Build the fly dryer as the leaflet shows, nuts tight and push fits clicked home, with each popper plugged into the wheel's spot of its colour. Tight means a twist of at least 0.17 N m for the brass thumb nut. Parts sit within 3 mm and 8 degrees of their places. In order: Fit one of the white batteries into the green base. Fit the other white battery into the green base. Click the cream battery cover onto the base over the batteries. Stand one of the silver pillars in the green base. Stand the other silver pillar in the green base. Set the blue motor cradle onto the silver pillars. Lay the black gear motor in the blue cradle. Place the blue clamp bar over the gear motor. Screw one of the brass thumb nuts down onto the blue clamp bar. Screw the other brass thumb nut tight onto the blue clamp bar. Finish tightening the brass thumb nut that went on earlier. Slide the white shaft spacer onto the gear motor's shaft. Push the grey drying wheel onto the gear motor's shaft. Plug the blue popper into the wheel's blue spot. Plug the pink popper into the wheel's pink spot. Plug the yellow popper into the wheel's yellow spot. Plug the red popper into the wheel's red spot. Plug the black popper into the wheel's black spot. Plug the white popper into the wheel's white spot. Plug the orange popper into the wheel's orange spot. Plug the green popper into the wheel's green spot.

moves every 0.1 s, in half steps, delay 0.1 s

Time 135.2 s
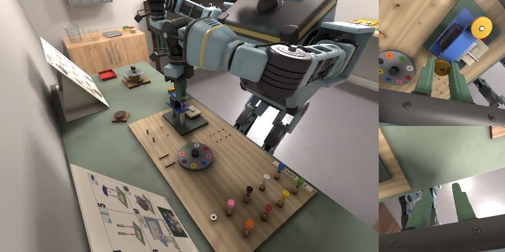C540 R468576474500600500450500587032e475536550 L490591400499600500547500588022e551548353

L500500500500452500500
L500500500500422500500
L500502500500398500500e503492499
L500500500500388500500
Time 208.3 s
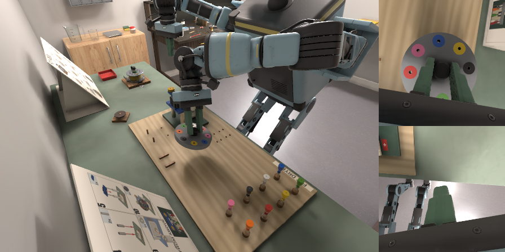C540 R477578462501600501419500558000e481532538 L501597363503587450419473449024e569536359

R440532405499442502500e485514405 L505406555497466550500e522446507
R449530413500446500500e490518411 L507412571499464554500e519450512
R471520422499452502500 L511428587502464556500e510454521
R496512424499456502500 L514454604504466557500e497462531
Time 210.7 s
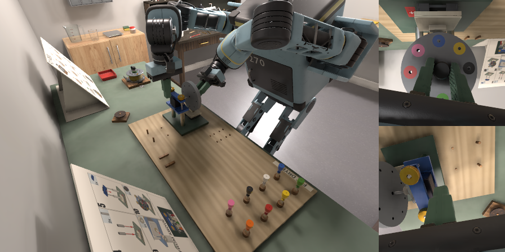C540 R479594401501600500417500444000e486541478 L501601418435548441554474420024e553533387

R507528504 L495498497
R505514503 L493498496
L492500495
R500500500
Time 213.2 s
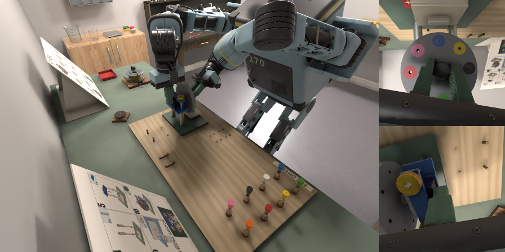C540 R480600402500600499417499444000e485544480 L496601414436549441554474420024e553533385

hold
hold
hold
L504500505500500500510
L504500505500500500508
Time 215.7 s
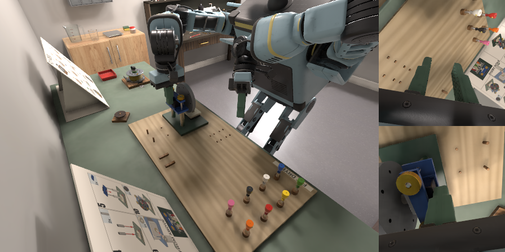C540 R480600402500600499417500444000e485544480 L540596371493578438464440429032e587520353

L567504396502522437500e568526453
L562502402503520443500e562538454
L556504412505518448500e549530467
L548510424507516452500e533518481
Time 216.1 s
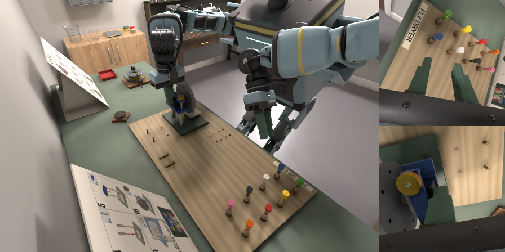C540 R480600402500600499417500444000e485544480 L554597349518577439432466436032e602525342

L543518437509516453500e516514489
L530530457508514458500
L518536476507512467500
L508524491505506482500
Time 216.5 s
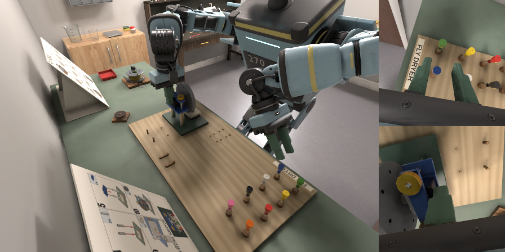C540 R480600402500600499417500444000e485544480 L562602337537572441418496443032e607529339

L503508499500502496500
hold
hold
hold
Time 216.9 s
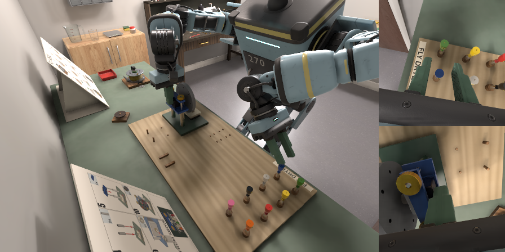C540 R480600402500600499417500444000e485544480 L563604336539571441417500444032e605531339

hold
L500498500
hold
hold
L500500500
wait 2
L498520499500500500494
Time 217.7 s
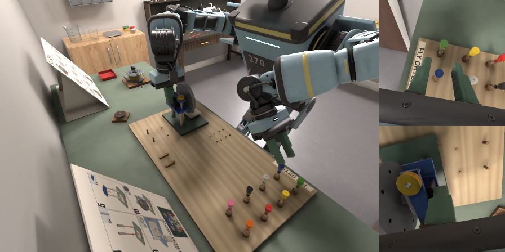C540 R480600402500600499417500444000e485544480 L563604336539571441417500444032e605531339

L499542497
L499546497
L500536500
L502520501
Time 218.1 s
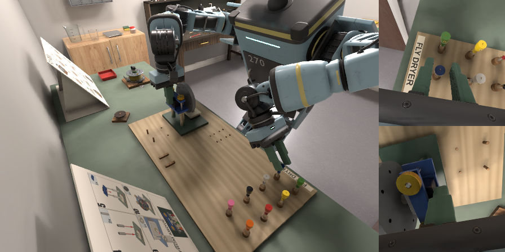C540 R480600402500600499417500444000e485544480 L563612335539571441417500444026e602535338

hold
L500500500499500502500
hold
hold
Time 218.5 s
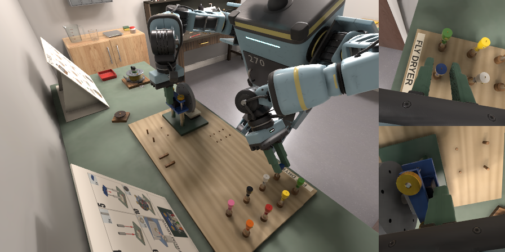C540 R480600402500600499417500444000e485544480 L563613336539571441417499444026e602536338

L500500500500500500474
hold
hold
hold
L502494501
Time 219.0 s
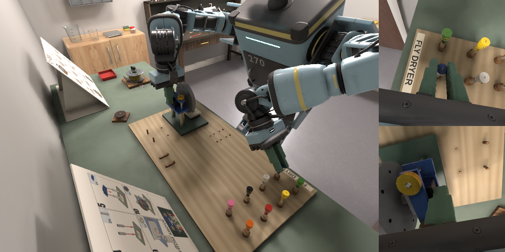C540 R480600402500600499417500444000e485544480 L563613335539571441417499444015e602536338

L500470500e507480504
L499444502500498504500e517466506
L498434503497494512500
L496436507497492519500
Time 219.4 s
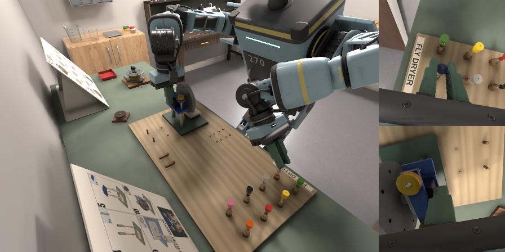C540 R480600402500600499417500444000e485544480 L562607336538571441417498444014e604532339

L486454522495488526500
L477476540495484530500
L472490548497484531500
L470498554497486531500e479490510
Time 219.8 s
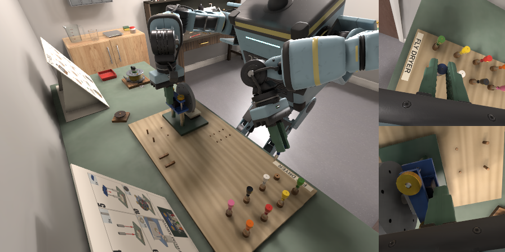C540 R480600402500600499417500444000e485544480 L560597341529576442425481437014e608528340

L464504567498482537500e469488516
L454506582500478545500e458494518
L445512598503474552500e446496522
L441516607504470557500e433500531
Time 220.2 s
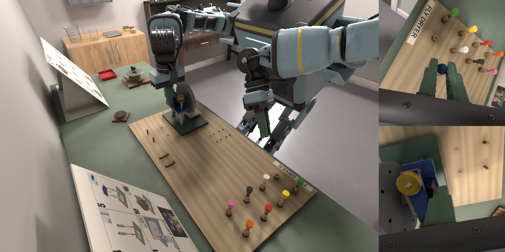C540 R480600402500600499417500444000e485544480 L551597356514581443443460428014e601526343

L439518610506468558500e428502535
L439520610508468558500e424506541
L438520612513468558500e422510548
L438520612516468557500e423518550
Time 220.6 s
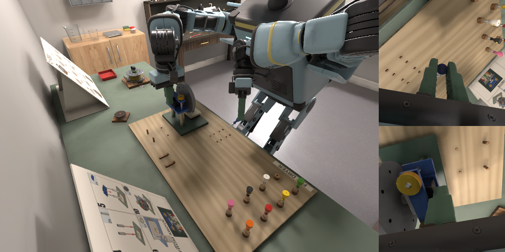C540 R480600402500600499417500444000e485544480 L538601380491584447483446418014e585526351

L438520612517468558500e422520559
L437518609520470558500e424526567
L443514601520472551500e433528564
L446512591520476546500e442530560
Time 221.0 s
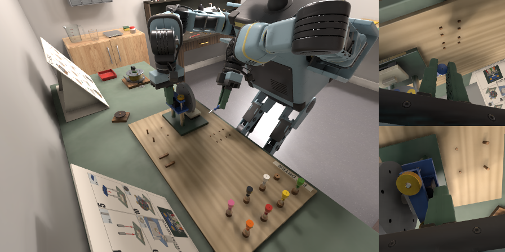C540 R480600402500600499417500444000e485544480 L524605405467581452525459412014e567530364

L450514575522478543500e456530550
L451518559522480540500
L452522531520482536500
L459524509517486530500
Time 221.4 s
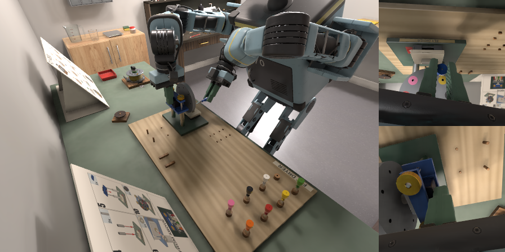C540 R480600402500600499417500444000e485544480 L513609422449575458550485414014e557537375

L477516499510492518500
L492506497
hold
hold
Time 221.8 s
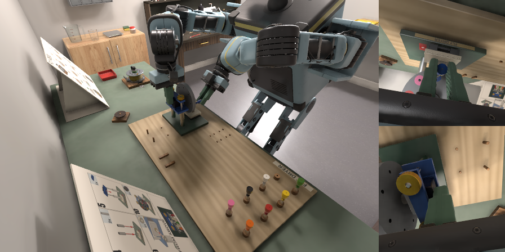C540 R480600402500600499417500444000e485544480 L507612423441570460557500418014e555542376

L494500494
L488500490500502500500
L488500492
L492500495
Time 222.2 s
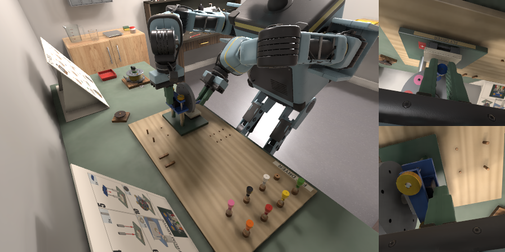C540 R480600402500600499417500444000e485544480 L506612422441570460556500417014e555542375

L493500496
L495500497
L493500496
L490500494
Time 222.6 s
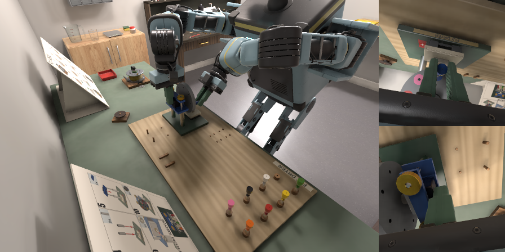C540 R480600402500600499417500444000e485544480 L504612421441570460556500417014e556543374

hold
hold
L501500498
L510500504e497494508
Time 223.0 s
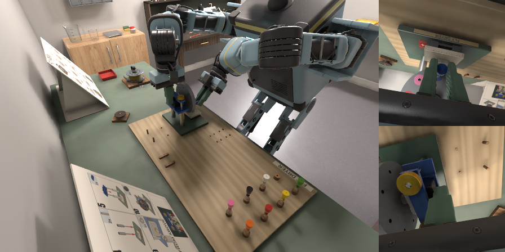C540 R480600402500600499417500444000e485544480 L504612421441571461556500417014e556543374

L510500506
hold
hold
hold
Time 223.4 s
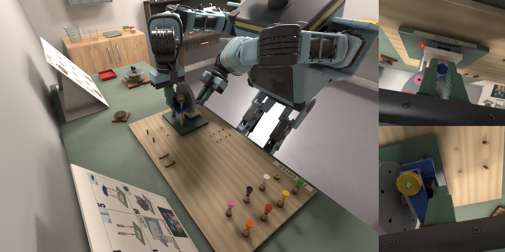C540 R480600402500600499417500444000e485544480 L506612422441570460556500417014e555542375

L498500499
L495500497
hold
L498500499
L497500498
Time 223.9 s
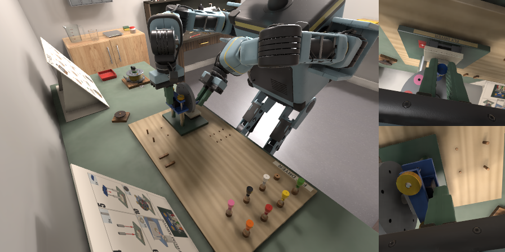C540 R480600402500600499417500444000e485544480 L505612421441570460556500417014e556542375

L496500495
L496500495
L495500497
hold
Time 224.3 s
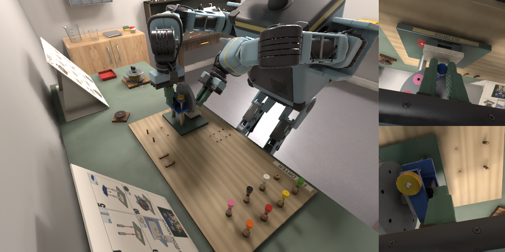C540 R480600402500600499417500444000e485544480 L504612420441570460556500417014e556542374

hold
L500500500
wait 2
L498500499
L495500497
hold
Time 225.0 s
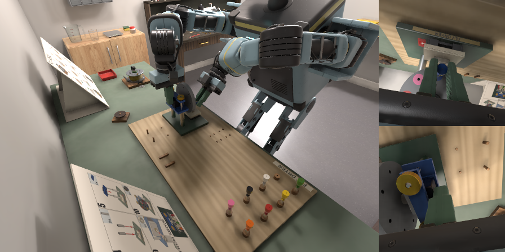C540 R480600402500600499417500444000e485544480 L503612420441570460556500417014e556542374

hold
hold
L497500498
L493500496
R504500500 L492500495
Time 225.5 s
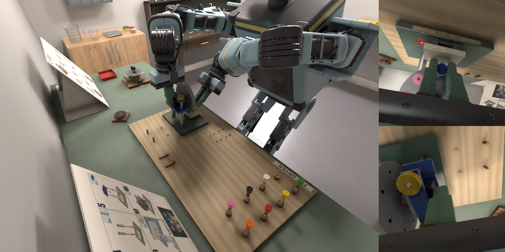C540 R480600402500600499417500444000e485544480 L502613420441570460556500417014e556542374

R505500503 L488500492
L485500490
R507500504 L484500488
L484500488
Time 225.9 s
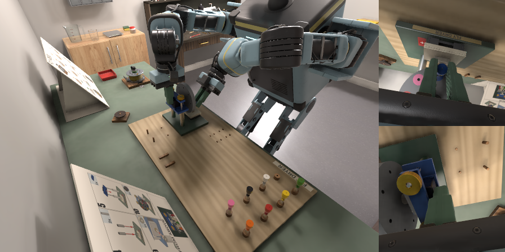C540 R480600402500600499417499444000e485544480 L502613419442571461556500417014e556542373

hold
hold
hold
R504500500 L490498494
R503500499 L495498497
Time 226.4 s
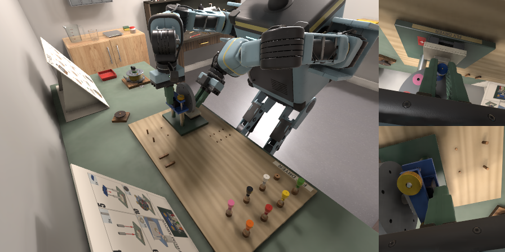C540 R480600402499600499417499444000e485544480 L502613419442571461556500417014e556543373

R500500500 L500500500
L503500502
hold
hold
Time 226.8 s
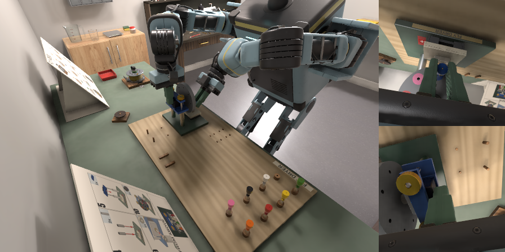C540 R480600402500600499417500444000e485544480 L502612419441570460556500417014e556543373

L503500502500500500512
hold
hold
hold
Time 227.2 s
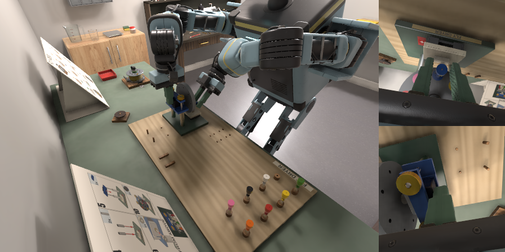C540 R480600402500600499417500444000e485544480 L502613419441570460556500417026e556543373

L510490506
L526474519498500499500e500474512
L538460526496502495500
L540452526493506488500
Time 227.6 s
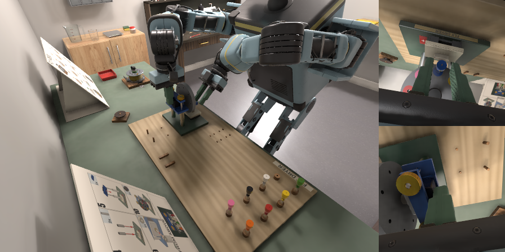C540 R480600402501600499417500444000e485544480 L506609422441570460556499417026e556540374

R502498501 L535458508490510482500
L525474480486512477500
L515486448485514471500
L508494420481516467500
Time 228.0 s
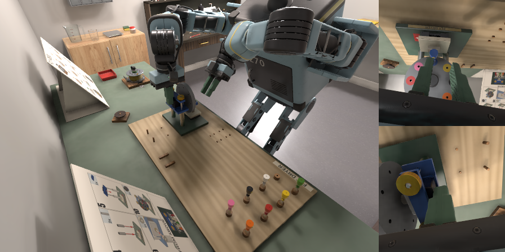C540 R480600402500600499417500444000e485544480 L513601421449575458548484413026e558533375

L510498399480520461500e549482441
L510498388480522457500e555478443
L511498379481524455500
L511498379482526453500
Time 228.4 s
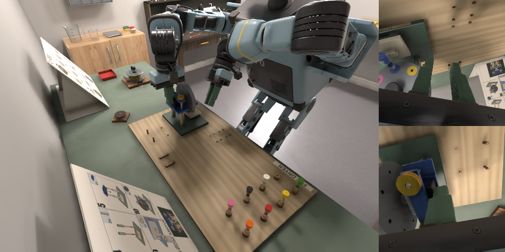C540 R480600402500600499417500444000e485544480 L515601398466582453525460412026e569529362

L511496379484528451500
L511496379486528451500
L511496379489528450500e535496475
L513494380489528450500
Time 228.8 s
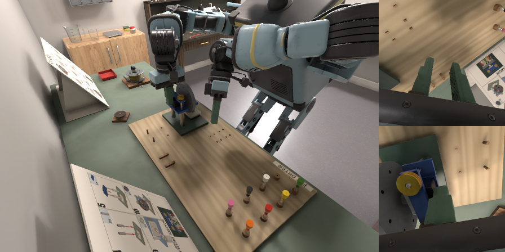C540 R480600402500600499417500444000e485544480 L517600371487585449489448415026e580529352

L511492379492528450500
L511496379495528449500
L510494381496528450500e503508495
L510492381496528450500e492508502
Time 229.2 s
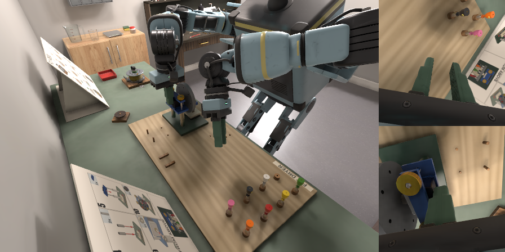C540 R480600402500600499417500444000e485544480 L519599344509584446453456424026e585530349

L510492381499526450500e486516503
L508494387501524453500e478524505
L508500403502524456500e472524511
L507508426503520462500
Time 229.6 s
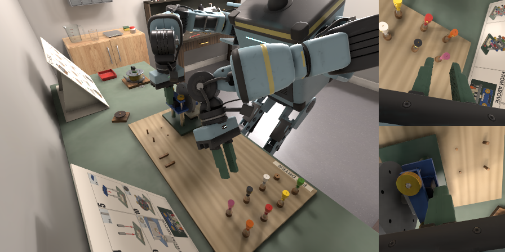C540 R480600402500600499417500444000e485544480 L521597318528577443427479435026e582534349

L504520453503516469500
L502536478503514473500e473548504
L500532493500510481500e483538504
L501516498e492516502
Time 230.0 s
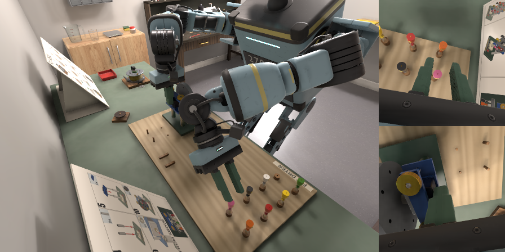C540 R480600402500600499417500444000e485544480 L523603309539572442417499443026e576542351

Le498504499
hold
hold
L500520500
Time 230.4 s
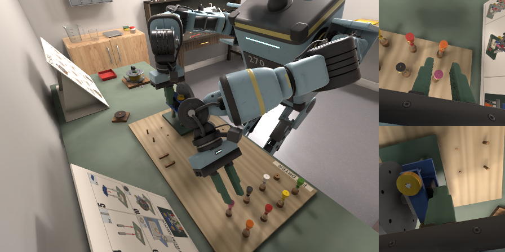C540 R480600402500600499417500444000e485544480 L523604309539571441417500444026e575544351

L500540500
L500544500
L499534502
L499518502
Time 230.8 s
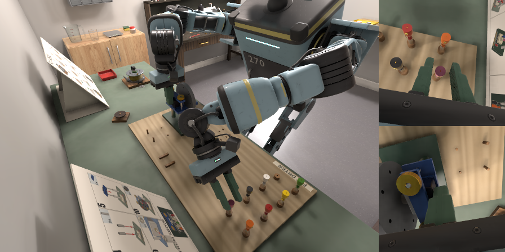C540 R480600402500600499417500444000e485544480 L522612309539571441417500444026e574548351

hold
L500500500
hold
L502500501502500501474
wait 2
